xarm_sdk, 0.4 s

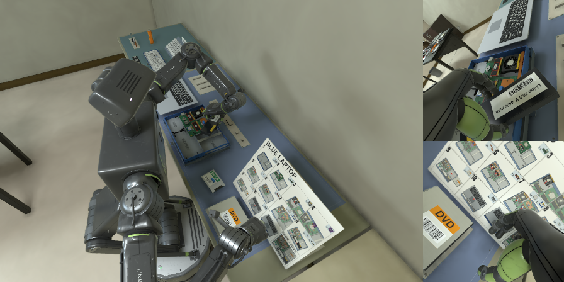R 352 -297 896, -1 1 -100, 88 48 0, 56, tips 15 11 124, 24 82 126, 6 83 125, -10 40 66, -22 39 60. L 351 294 892, -8 6 -99, 76 -64 -10, 50, tips 15 -13 124, 24 -78 125, 7 -78 125, -10 -42 56, -22 -42 51. Base. Camera 188 -532 1737, 11 63 -77, 98 -20 -2
right.set_servo_cartesian([351.5, -297.2, 895.6, -179.9, -0.4, 118.8])
right.set_gripper_position(498)
right.move_thumb(14.9, 11.2, 124.4)
right.move_index(23.8, 82.2, 125.7)
right.move_middle(6.4, 82.7, 125.1)
right.move_ring(-10.2, 40.1, 65.7)
right.move_little(-21.8, 39.0, 59.7)
left.set_servo_cartesian([351.0, 293.7, 891.7, -174.2, 0.7, 50.0])
left.set_gripper_position(444)
left.move_thumb(15.3, -12.9, 124.3)
left.move_index(23.9, -77.9, 125.1)
left.move_middle(6.6, -78.0, 125.0)
left.move_ring(-9.9, -42.2, 55.9)
left.move_little(-21.7, -42.0, 50.5)
base.move(0.0, 0.0, 0.0)

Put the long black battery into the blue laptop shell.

right.set_servo_cartesian([351.3, -297.1, 895.6, -179.8, -0.4, 119.0])
right.set_gripper_position(500)
right.move_thumb(14.9, 10.9, 124.4)
right.move_index(23.6, 82.9, 125.8)
right.move_middle(6.4, 82.7, 125.6)
right.move_ring(-10.3, 39.8, 64.8)
right.move_little(-21.5, 38.9, 59.7)
left.set_servo_cartesian([299.5, 270.3, 893.6, -174.0, 0.8, 66.9])
left.set_gripper_position(314)
left.move_thumb(18.3, -42.9, 118.3)
left.move_index(21.9, -62.9, 123.1)
left.move_middle(5.5, -62.7, 120.9)
left.move_ring(-10.0, -42.4, 55.8)
left.move_little(-21.3, -42.0, 50.4)
base.move(-0.2, 0.1, 0.0)
